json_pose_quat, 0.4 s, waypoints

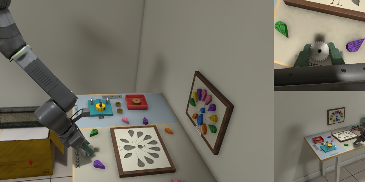R 613 25 24, 47 32 -82, 57 -82 0, 41. Camera 771 -696 680, 0 88 -48, 99 5 10
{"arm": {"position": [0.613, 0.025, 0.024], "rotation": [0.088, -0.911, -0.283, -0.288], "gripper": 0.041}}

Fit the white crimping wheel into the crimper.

{"arm": {"position": [0.614, 0.026, 0.045], "gripper": 0.028}}
